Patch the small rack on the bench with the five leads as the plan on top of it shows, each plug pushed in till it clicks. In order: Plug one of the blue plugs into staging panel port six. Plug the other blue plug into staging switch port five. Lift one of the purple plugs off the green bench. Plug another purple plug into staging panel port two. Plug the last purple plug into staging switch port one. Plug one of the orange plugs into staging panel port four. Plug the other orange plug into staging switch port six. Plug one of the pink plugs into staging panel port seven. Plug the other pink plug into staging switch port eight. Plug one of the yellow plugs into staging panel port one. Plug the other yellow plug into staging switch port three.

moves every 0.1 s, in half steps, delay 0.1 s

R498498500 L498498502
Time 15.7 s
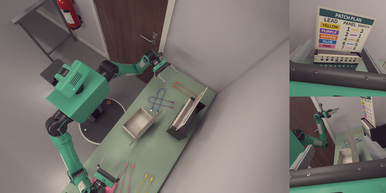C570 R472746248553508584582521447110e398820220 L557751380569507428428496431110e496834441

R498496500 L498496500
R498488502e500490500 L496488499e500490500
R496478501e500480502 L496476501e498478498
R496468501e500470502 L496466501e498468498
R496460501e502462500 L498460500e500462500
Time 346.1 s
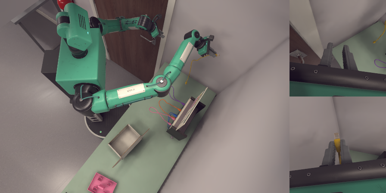C570 R624722406584550479477499403012e528697338 L545745465569571518525500403023e460766507

hold
hold
hold
hold
hold
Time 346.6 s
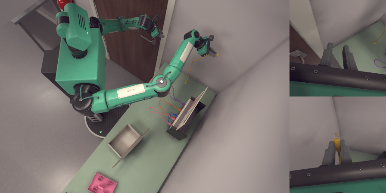C570 R624722406584550479477499403012e528697337 L545744465569571518525500403023e460766507

hold
hold
L487498476490490499500e513500494
L480498453478478497500e528500486
L475502432466466495500e540498477
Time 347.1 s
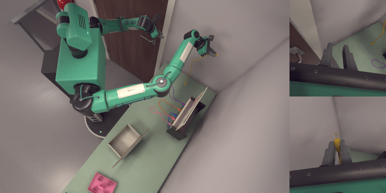C570 R624722406584550479477499403012e528697337 L542745458568572517536489407023e463766506

L475508420456456496500e547498470
L480518412446448495500e548506460
L488530412440442494500e542510459
L497540419436438493500e527528449
L506546426436438493500e506556426
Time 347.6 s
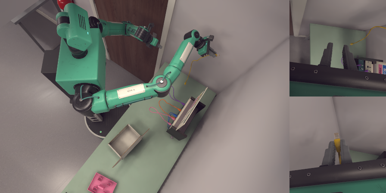C570 R624722406584550479477499403012e528697337 L539751438564576513570450448023e474769495

L513552433434436493500
L518554440434436493500
L524556447434436493500
L529560452434436493500
L532560458437438491500
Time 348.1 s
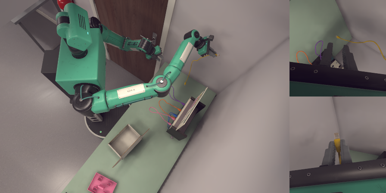C570 R624722406584550479477499403012e528697337 L545767422563578503573440532023e465790469

L533560464439438491500
L537560469441440492500
L538558473443444492500
L538558475447446493500
L537554479450450493540
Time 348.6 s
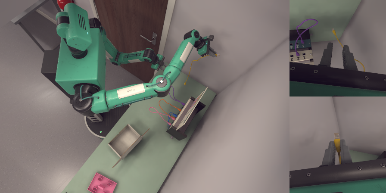C570 R624722406584550479477499403012e528697338 L555785414567574497534473590023e449801443

L537552481454456494540
L537552483458460494540
L536550487462464495540
L532546488468468496527
L530542488478476497500e502498474
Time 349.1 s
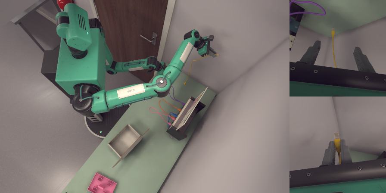C570 R624722406584550479477499403012e528697338 L566801409572570495495512599090e442802424

L526538489486486496500e513500510
L523532495e514500516
L517524496e513498506
L508512497500500500500e512498502
hold
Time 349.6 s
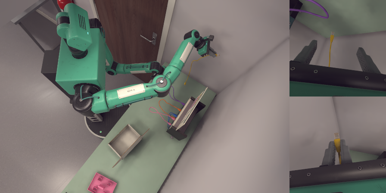C570 R624722406584550479477499403012e528697338 L571808408573569496491516598090e444802425

hold
hold
hold
hold
L498498500
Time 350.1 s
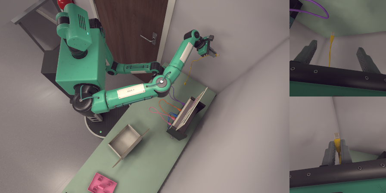C570 R624722406584550479477499403012e528697338 L571808408573569496491516598090e444802425

L498498502
hold
hold
hold
L517510494500502500460
L536520491500502500460
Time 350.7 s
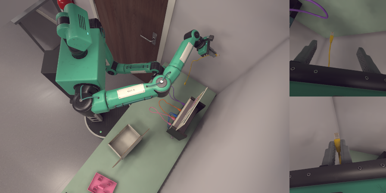C570 R624722406584550479477499403012e528697338 L574810407572569495492516598078e445801425

L544526490500502502460
L546526488500504502473
L544526490
L540522491500504500500
L537518493
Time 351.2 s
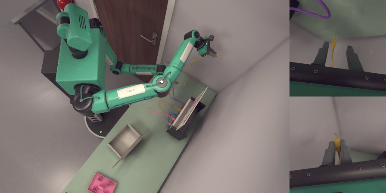C570 R624722406584550479477499403012e528697338 L586818405571570492495516599040e456798425

L535516497
L531512496
L529508498
L525508497
L520506499
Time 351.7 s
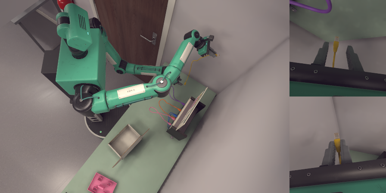C570 R624722406584550479477499403012e528697338 L595821404571570492495516599040e464795425

L510502499
hold
hold
hold
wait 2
L508502499
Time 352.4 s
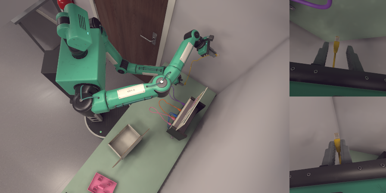C570 R624722406584550479477499403012e528697337 L596822404571569492495516599040e465795425

L520506499500498500500
L523508497
L519506497502498500500
L516504498
L514502498500498498500
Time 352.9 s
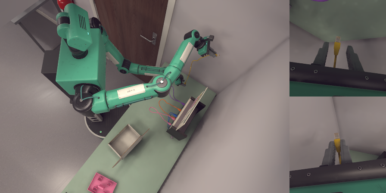C570 R624722406584550479477499403012e528697338 L602824403572570494493515599040e471792424

L506502499
hold
L498498500
L498498500500500500460
hold
hold
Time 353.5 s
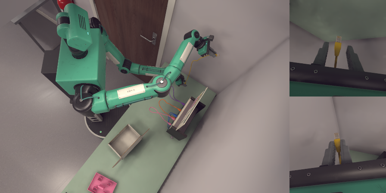C570 R624722406584550479477499403012e528697337 L603824403572569494493516598021e471791424

hold
hold
hold
R482504481 L498476498506504499500
R469512461 L500454498513510496500
R460518440502502502500 L503442496527522492500
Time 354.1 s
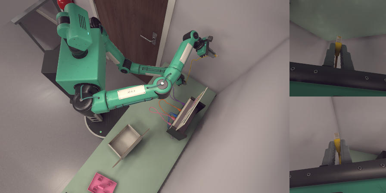C570 R621723402584550480477499403012e530698331 L603820403573569495497511599013e472791425

R451524429501504504500 L505440495542532486500
R441530419501504506500 L505436495553542481500
R433534412501504506500 L503434492559548480500
R430534407501504506500 L498436488564548479500
R430534406501504508500 L492442483564548479500
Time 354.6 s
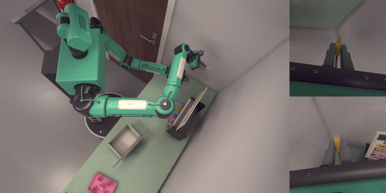C570 R603732378581554478474500403012e531701304 L604801401583555496535453581013e475790439

R431536404501504508500 L487448474564550479500
R428536405501506506500 L482456467564550479500
R428536405501506506500e476516408 L479466463564550479500
R430536406501504508500e471512407 L475474460561550480500
R430536406503504508500 L473482460561550480500
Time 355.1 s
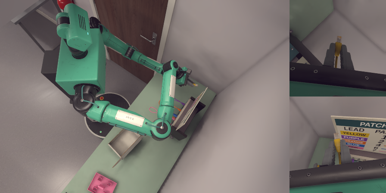C570 R586741355578558477471500404012e525706277 L600792392589543486546415525013e479785458

R428538407503506508500 L472488458561550480500
R428540409501506508500 L472492458559548480500
R428542411501506508500 L471494460559546480500
R427546417501506506500 L471496462557544482500
R426550423501504506500e447518432 L471498462555544483500
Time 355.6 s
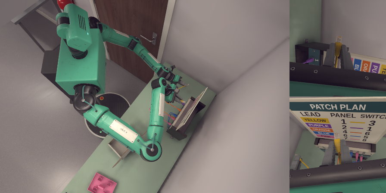C570 R566753331573564475467501406012e511712253 L592790381587539469523413456013e487774471

R426556435501504506500e450514439 L473498464553542483500
R431558446501504506500 L472498466551540483500
R435560459501504506500 L472498466549540485500
R439560471501504506500 L473498464549538485500
R446560484501502504500 L472498466546536486500
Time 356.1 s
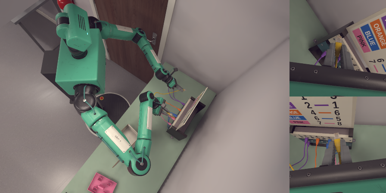C570 R547769317568568474464500407012e499718240 L585790370579543457485445418013e498758476

R452558493502502502500 L472498466544536486500
R457554502502502502500 L470500466542534486500
R462550509499502504500e506526513 L470504466542532488500
R468544512e510524517 L470510466540532487500
R474540513500500502500e508524515 L472518468536528489500
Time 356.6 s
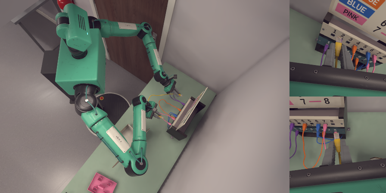C570 R537784317566570473462500407012e498727241 L578791360571551452453484413013e509742473

R478534513 L474532466525520491500
R482526512 L480542471515512496500
R489514509500502502500 L485550480506506499500
L491552491
R497498504500500500500 L494552497
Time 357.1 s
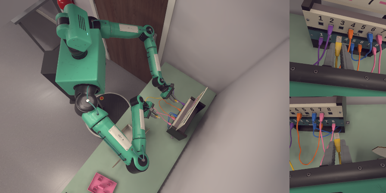C570 R533791319565571473462500408012e499731244 L573804353568555452443498418013e511745465

L498550500
L498548500
L498544500
L500540502
L500538502
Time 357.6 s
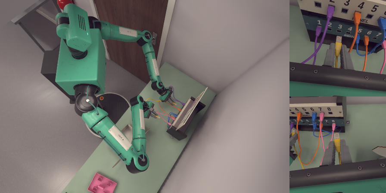C570 R533791319565571473462500408012e499731244 L574818353568555452443498418013e507753462

L500536500
L500530498
L503524496
L508520497
L511512493
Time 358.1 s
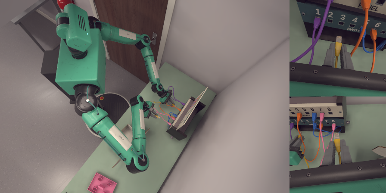C570 R533791319565571473462500408012e499731244 L575826351568555452443498418013e505758458

L511504491
L509500495
hold
hold
hold
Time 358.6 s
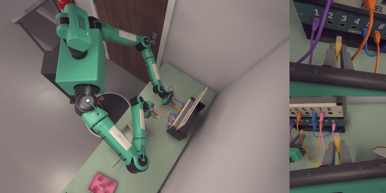C570 R533791320565571473462500408012e499731244 L577827350568555452443498418013e506759455

hold
hold
L497498504
R496500501
hold
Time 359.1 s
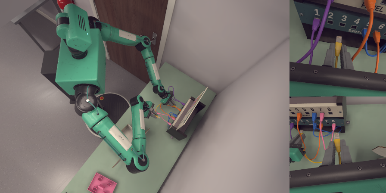C570 R533791319565571473462500408012e499731244 L577827350568555452443498418013e506759456

hold
hold
L507496495501510496500
L516494486501518492500
L519492482501522492500
L518492484501520494500
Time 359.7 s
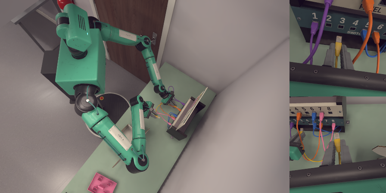C570 R533791320565571473462500408012e499731244 L580826348566553446436501423013e507757454

L518494488501512496500
L514496490
L507496495
hold
hold
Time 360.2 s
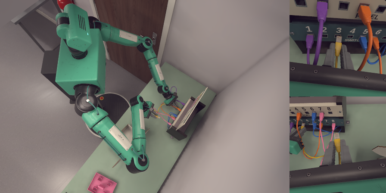C570 R533791319565571473462500408012e499731244 L584826345563552441431503428013e509755451

L498498502
hold
hold
hold
hold
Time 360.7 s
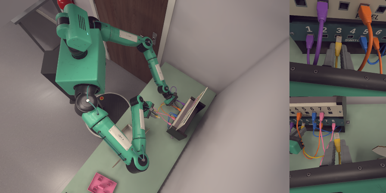C570 R533791319565571473462500408012e499731244 L584826345563552441431503428013e509755451

hold
L500498500
L502498500
L502498502
L501502504
L503504506
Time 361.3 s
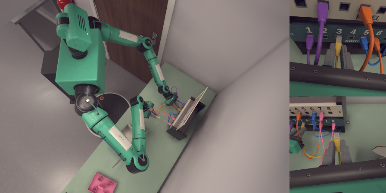C570 R533791319565571473462500408012e499731244 L584826345562551441430502428013e509755450

L503506508
R500498502
L503504506502498502500
L503504505503496505500
L502500500505494507500
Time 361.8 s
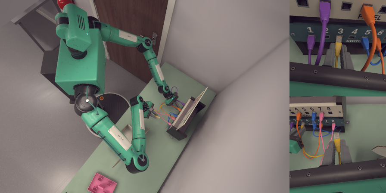C570 R533791319565571473462500408012e499731244 L585826345562552442431502428013e509755449

L502494498508490513500
L503492496510486517500
L503490496511484520500
L503488496513484520500
L505490497509490511500
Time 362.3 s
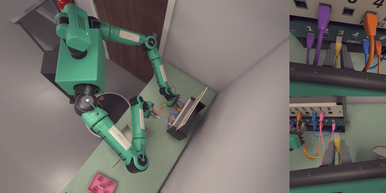C570 R533791320565571473462500408012e499731244 L584825344557569456440499420013e517738440

hold
hold
hold
hold
hold
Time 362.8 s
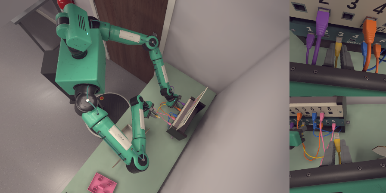C570 R533791320565571473462500408012e499731244 L584825344557570457440499420013e518736438

hold
L509494495
L515492492
L520492489
L522494489
L524494487
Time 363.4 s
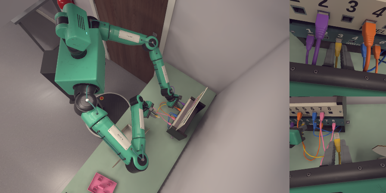C570 R533791320565571473462500408012e499731244 L585825343557570457440499420013e518735436

L524494487
L524494487
L515496492
L508496497
L500498502
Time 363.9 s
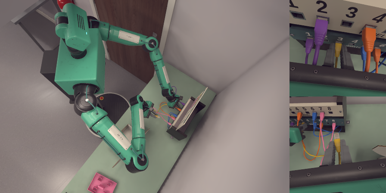C570 R533791320565571473462500408012e499731244 L586825343557570457440499420013e518735435

L497498504
L495498503
hold
hold
hold
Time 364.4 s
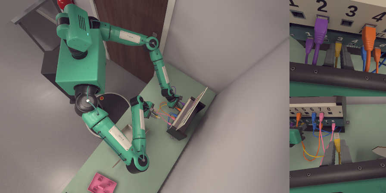C570 R533791319565571473462500408012e499731244 L586825343558569457440499420013e518736437

hold
L495498505498498500510
hold
L495498503
hold
L491490505
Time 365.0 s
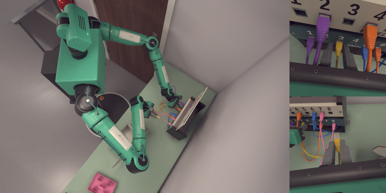C570 R533791320565571473462500408012e499731244 L586825343558569457441499419023e518737437

L478472515
L466454526
L457440532
L451426536
L449410535
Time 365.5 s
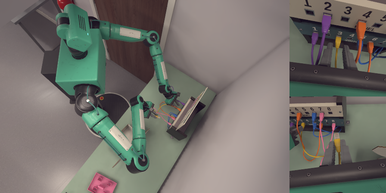C570 R533791320565571473462500408012e499731244 L577812350558569457441499419023e519728451

L440414540
L424432550500498500500
R507500511 L411454558500492500500
R520500527498504498500 L402476565502488502500
R536502543499506496500e547500553 L404492567502484502500
